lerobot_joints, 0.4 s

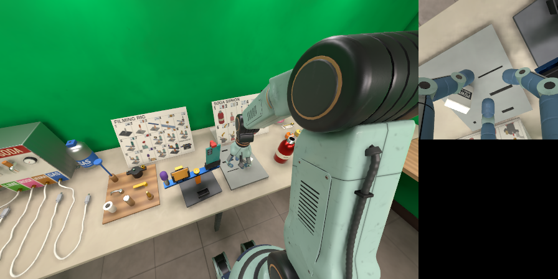R joints 11 14 120 3 38 -45, 381 -76 944, 0 0 -100, 85 53 0, 42, tips 0 -29 146, 25 14 146, -25 14 147. Torso joints 269. Base. Head -19 46. Camera 50 184 1520, 66 -23 -72, -32 -95 0
{"j1.pos": 11.0, "j2.pos": 14.1, "j3.pos": 120.4, "j4.pos": 3.0, "j5.pos": 37.7, "j6.pos": -45.2, "grip.pos": 30, "thumb_x.pos": 0.0, "thumb_y.pos": -28.6, "thumb_z.pos": 146.3, "index_x.pos": 25.4, "index_y.pos": 14.2, "index_z.pos": 146.3, "middle_x.pos": -25.4, "middle_y.pos": 14.5, "middle_z.pos": 146.9, "t1.pos": 269.4, "forward.pos": 0.0, "left.pos": 0.0, "turn_left.pos": 0.0, "pan.pos": -18.9, "tilt.pos": 45.7}

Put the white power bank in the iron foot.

{"j1.pos": 21.6, "j2.pos": 23.4, "j3.pos": 109.0, "j4.pos": 4.8, "j5.pos": 40.6, "j6.pos": -56.2, "grip.pos": 30, "thumb_x.pos": 0.0, "thumb_y.pos": -28.7, "thumb_z.pos": 146.3, "index_x.pos": 25.4, "index_y.pos": 14.4, "index_z.pos": 146.2, "middle_x.pos": -25.2, "middle_y.pos": 14.4, "middle_z.pos": 146.8, "t1.pos": 269.4, "forward.pos": 0.0, "left.pos": 0.0, "turn_left.pos": 0.0, "pan.pos": -18.8, "tilt.pos": 45.7}
